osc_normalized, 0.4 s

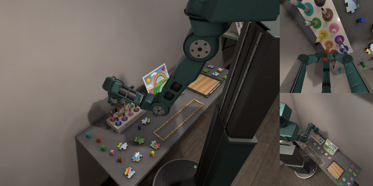R 472 -192 144, 12 -11 -99, 15 98 -9, 9, tips 0 -14 152, 9 5 150, -13 7 151. Base. Camera 204 564 873, 12 -76 -64, -99 -11 -7

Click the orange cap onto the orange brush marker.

[0.000, 0.000, 0.035, 0.000, 0.000, 0.000, 1.00, 0.000, -0.041, 0.029, 0.053, 0.029, 0.053, -0.050, 0.025, 0.050, 0.000, 0.000, 0.000]
